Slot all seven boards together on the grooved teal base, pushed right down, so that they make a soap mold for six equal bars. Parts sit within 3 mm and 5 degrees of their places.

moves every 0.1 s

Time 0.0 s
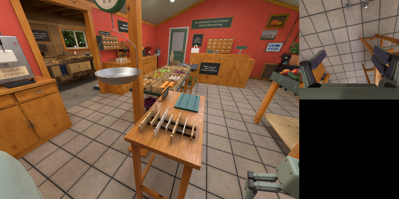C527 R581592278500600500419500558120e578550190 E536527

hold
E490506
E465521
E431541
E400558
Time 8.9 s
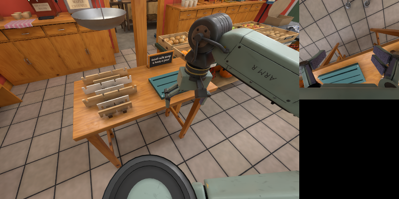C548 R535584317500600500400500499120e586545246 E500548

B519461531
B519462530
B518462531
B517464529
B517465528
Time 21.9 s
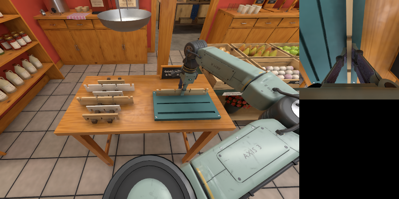C548 R548614365499600500496499600009e582555281 E500548

hold
R500507500
R500502500
R500493500500500500500
R498472500
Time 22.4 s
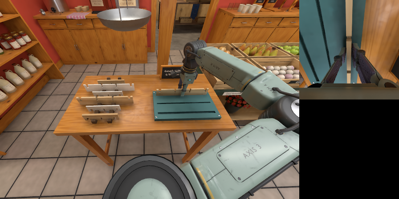C549 R548613365499600500496500600021e582554280 E500548

R494460500
R479461502
R464470504
R452483505
R446494506
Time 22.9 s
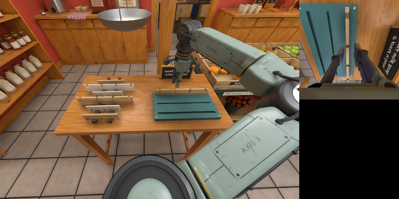C548 R535597366500600500496500600028e576546286 E500548

R445500506
R444500506e481501530
R445500505e481508532
R444501505
R445501506
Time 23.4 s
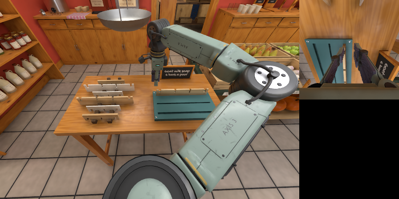C548 R507597369500600500496500600028e566546301 E500548

R445500506
R446500506
R444500506
R444500505500500500500
R446500505
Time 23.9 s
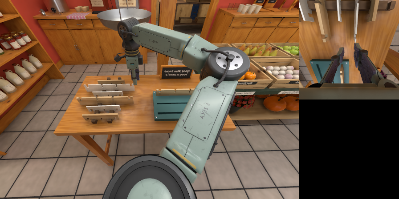C548 R479597371500600500496500600028e549544315 E500548

R444500506
R445500506
R444500506
R447501505
R455503504
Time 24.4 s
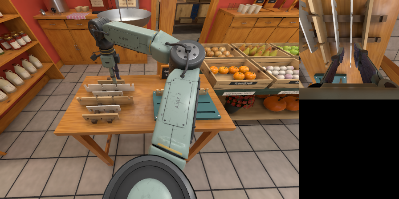C548 R453597374500600500496500600028e526545326 E500548

R466506503
R480508503
R491509502
hold
R500502499
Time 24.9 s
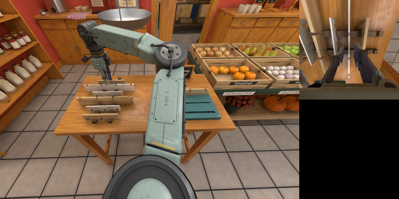C548 R440600375500600500496500600028e518547329 E500548

hold
R500500500
hold
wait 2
R500506500
R500513501
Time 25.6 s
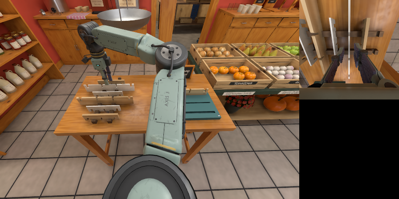C548 R440601375500600500496500600028e518547329 E500548

R500522501
R500527500
R500525500
R500519500500500500472
R500511500
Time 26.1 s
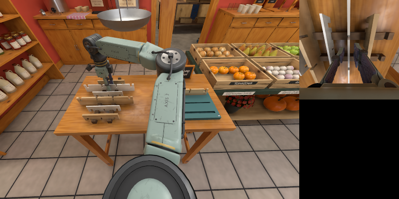C548 R440613375500600500496500600024e519552331 E500548

R500505500
hold
hold
hold
R500492500
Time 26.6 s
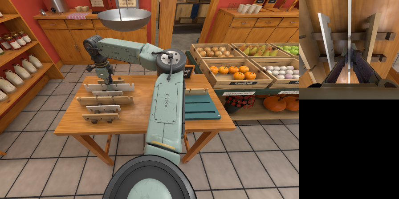C548 R440614375500600500496500600005e519553331 E500548

R501483500
R503471499
R510465497
R526466493
R542474490
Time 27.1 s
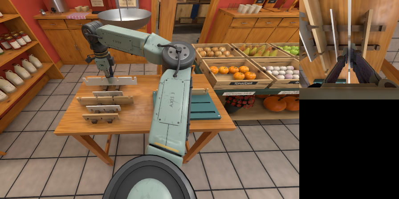C548 R447599374500600500496500600004e523546328 E500548

R552486487
R557494486
R557499485499500500500
R559500485
R559501485
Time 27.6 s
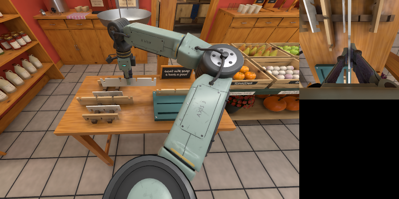C548 R473596367499600501496499600004e547544316 E500548

R559501485
R557501485499500500500
R557500485
R558500485500500501500
R558500486
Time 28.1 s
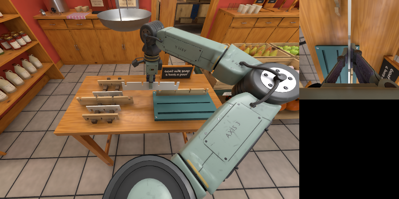C548 R506597359498600501497499600004e569546298 E500548

R556500486
R557500486499500500500
R557500485
R557501485
R555506486e517508463
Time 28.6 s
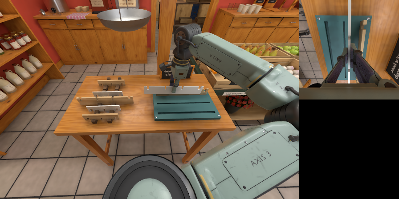C548 R532597353497600500496500600004e582551278 E500548

R551513487e514510467
R538521491
R523526494
R509522498
R503515499500500500500
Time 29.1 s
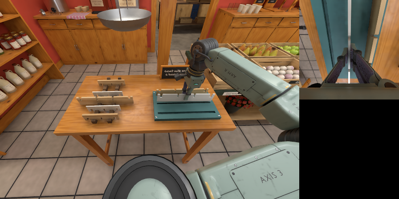C548 R549607348497600500496500600004e587557267 E500548

R500507500
hold
hold
R500499500
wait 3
R500501500
R500502500500500501500
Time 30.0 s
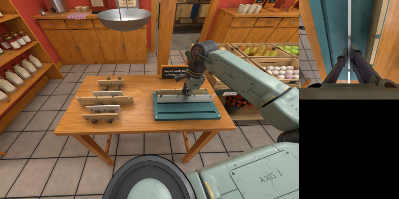C548 R549608348497600500496500600004e588558267 E500548

R500503500
R500504500
R501504500
R502504500
R503503500
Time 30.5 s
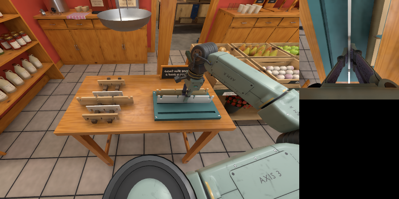C548 R549610348496600500496500600004e588560266 E500548

R503505500500500499500
R503506500500500498500
R501507500500500497500
R501508500
R500508500
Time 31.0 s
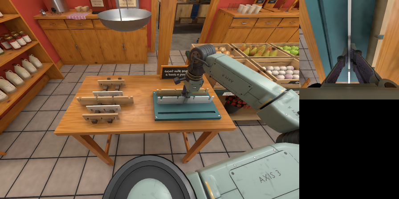C548 R549611348499600500496500600004e588560267 E500548

R500508500
R500509500
R500509500
R500510500
R500510500
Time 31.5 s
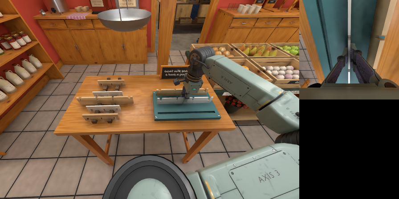C548 R549613349498600501496499600004e588561267 E500548

hold
hold
R500509500499500499522
hold
R500508500
R500499500
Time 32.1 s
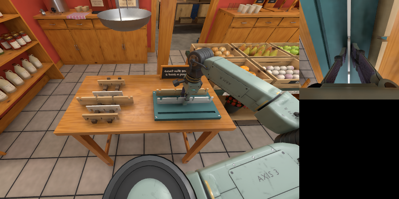C548 R549615348499600500496500600020e588561267 E500548

R500494500
R500487500
R498472500
R494462500
R479462501
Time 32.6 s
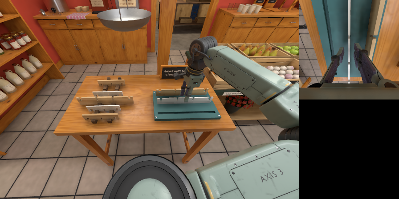C548 R547603348499600500496500600028e587556267 E500548

R463471501
R451484501
R446494500
R445499501
R444500501
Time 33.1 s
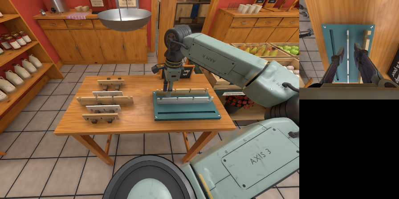C548 R522597349500600500496500600028e581548279 E500548

R445500501
R444501500
R446500501
R444500501e475503539
R445500501500500500500e473506540
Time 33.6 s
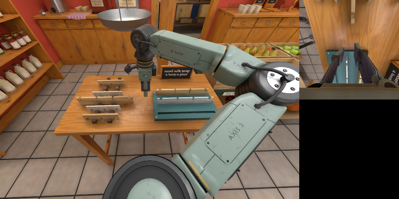C548 R493597349500600500496500600028e569545296 E500548

R444501501
R445500501
R445500500
R446500501e461503532
R445500501e458511534
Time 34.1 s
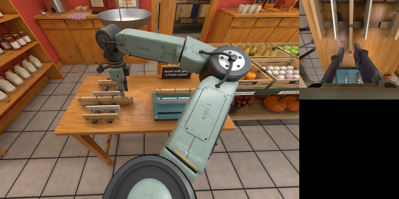C548 R465597349500600499496501600028e551544314 E500548

R445500501e456508530
R447501501501500500500e456500523
R454503501
R466506501
R481508500
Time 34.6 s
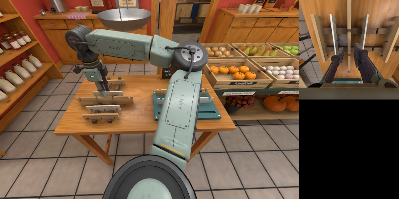C548 R442599349501600500496500600028e530546325 E500548

R491509500
R498506500
hold
hold
hold
hold
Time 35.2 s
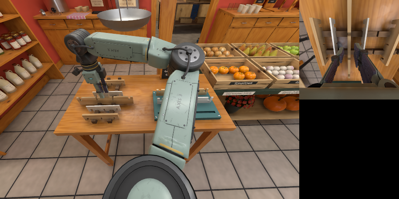C548 R441601349500600500496500600028e528547326 E500548

R500506500
R500513500
R500521500
R500526500
R501525500
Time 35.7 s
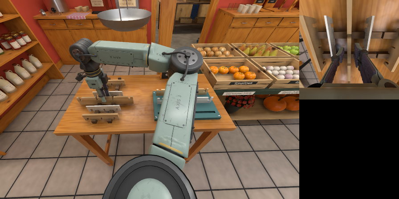C548 R441610349500600500496500600028e529550327 E500548

R500519500500500500472
R500510500
hold
R500501500
hold
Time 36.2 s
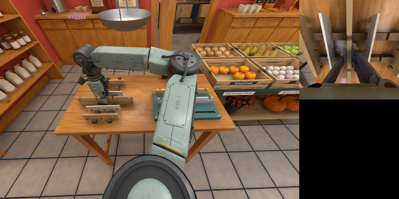C548 R441613349500600500496500600010e529552328 E500548

hold
hold
hold
R500493500
R501484500
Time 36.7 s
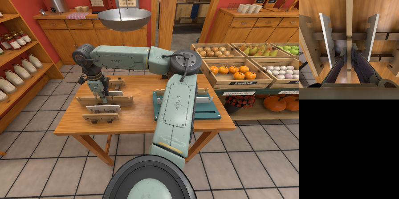C548 R441612349500600500496500600009e529552328 E500548

R504472499
R509466498
R525466496
R541474493
R552485492
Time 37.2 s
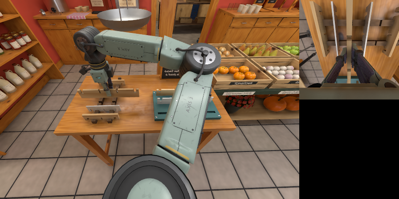C548 R453597347500600501496499600009e537546322 E500548

R557493491499500500500
R557499491
R557500490
R557501490
R558500490499500500500
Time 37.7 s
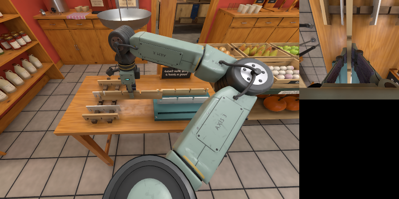C548 R483596342499600500496500600009e562548307 E500548

R557500491
R557500491500500500500
R558500491500500500500
R557500490e528500450
R558500491e524498449
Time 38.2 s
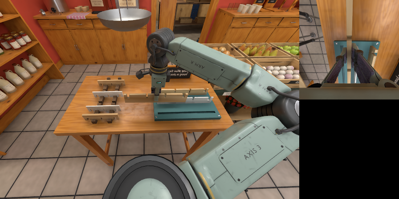C548 R512597338498600500496500600009e580554284 E500548

R557500491e520501451
R557500491500500500500e515497450
R556501491e512497452
R557505490e511506457
R551513492500500500500e509516467
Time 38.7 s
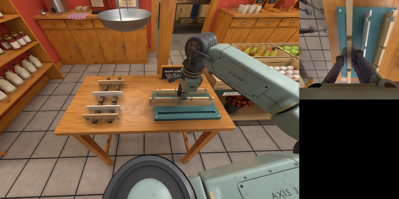C548 R541598333498600500496500600009e588555260 E500548

R537521494
R521524497
R509520499
R503514500
R500507500
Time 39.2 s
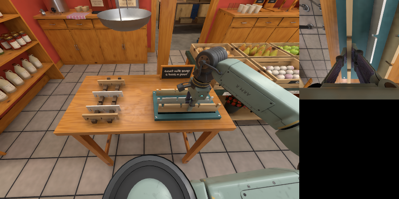C548 R549607332498600500496500600009e591561252 E500548

R499502500
hold
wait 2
R500501500
R499503500
R499505500
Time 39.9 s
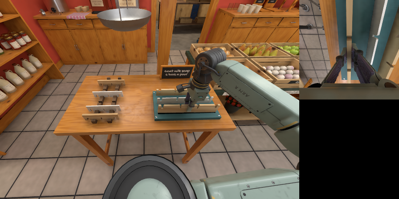C548 R549608332498600500496500600009e591562252 E500548

R500505500
R502504500
R503503500
R503503500
R503503500
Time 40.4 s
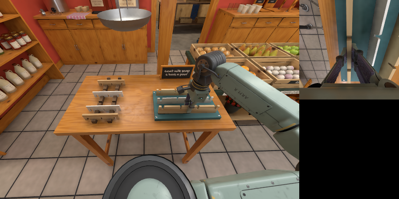C548 R550610332497600500496500600009e591563252 E500548

R502505500500500498500
R501506500
R500508500500500497500
R500508500
R500508500499500500500
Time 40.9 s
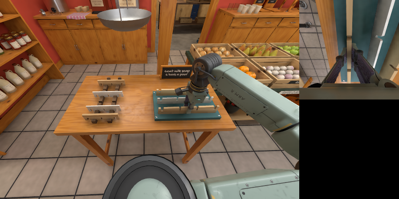C548 R550612332501600501496499600009e591563253 E500548

R500507500
R500508500
R500509500
R500510500
hold
